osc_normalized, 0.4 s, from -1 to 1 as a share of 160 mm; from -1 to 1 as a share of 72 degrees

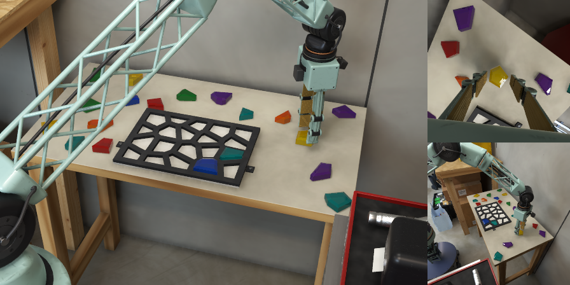R 878 -472 898, 0 0 -100, -91 -42 0, 72. Camera -609 -572 1935, 77 20 -60, 27 -96 2

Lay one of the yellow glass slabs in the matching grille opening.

[-0.003, 0.001, -0.077, 0.000, 0.000, 0.000, 0.18]
